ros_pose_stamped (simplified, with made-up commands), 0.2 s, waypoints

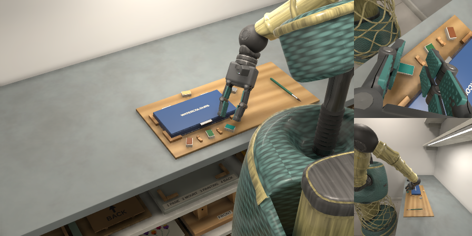R 505 32 831, -52 44 -73, 64 77 0, 36. Camera -638 466 1827, 75 -18 -64, -23 -97 -1
pose: {position: {x: 0.5054, y: 0.0324, z: 0.8309}, orientation: {x: -0.316, y: -0.875, z: -0.125, w: 0.345}}
gripper: {position: 0.0359}

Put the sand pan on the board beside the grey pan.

pose: {position: {x: 0.5309, y: 0.0452, z: 0.8446}, orientation: {x: -0.363, y: -0.866, z: -0.133, w: 0.318}}
